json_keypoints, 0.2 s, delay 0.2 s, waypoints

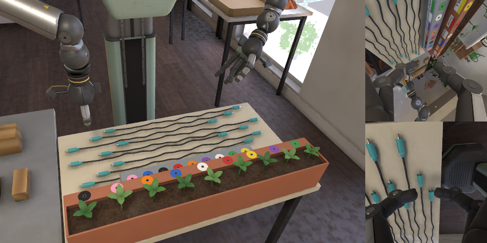R 379 -267 85, 0 -1 -100, -100 -1 0, 24, tips 0 -22 129, 23 103 129, 0 20 130, -23 103 129. L 471 215 219, 44 -68 -59, 81 3 58, 27, tips 0 23 145, 23 -102 129, 0 -21 146, -23 -102 129. Base. Camera 1162 -278 711, -70 32 -64, 36 93 7
{"right": {"points": [379.3, -266.1, 205.0, 401.4, -267.2, 85.0, 357.6, -267.5, 85.0], "thumb": [0.0, -22.0, 129.0], "index": [23.0, 102.7, 129.1], "middle": [0.0, 19.6, 130.4], "ring": [-23.0, 102.7, 129.1]}, "left": {"points": [417.6, 296.3, 289.2, 489.9, 215.5, 232.6, 451.8, 214.3, 205.2], "thumb": [0.0, 23.4, 145.2], "index": [23.0, -102.5, 129.4], "middle": [0.0, -21.3, 146.4], "ring": [-23.0, -102.5, 129.3]}, "base": [0.0, 0.0, 0.000]}

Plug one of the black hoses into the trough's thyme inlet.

{"right": {"points": [377.5, -259.5, 203.4, 399.5, -259.9, 83.4, 355.7, -260.1, 83.4], "thumb": [0.0, -22.7, 128.5], "index": [23.0, 102.8, 129.0], "middle": [0.0, 19.9, 130.6], "ring": [-23.0, 102.8, 129.0]}, "left": {"points": [417.9, 297.0, 288.8, 489.7, 214.9, 233.4, 452.1, 214.3, 205.5], "thumb": [0.0, 24.2, 144.6], "index": [23.0, -103.2, 129.2], "middle": [0.0, -21.6, 146.5], "ring": [-23.0, -103.2, 129.2]}, "base": [-0.4, 0.4, 0.000]}
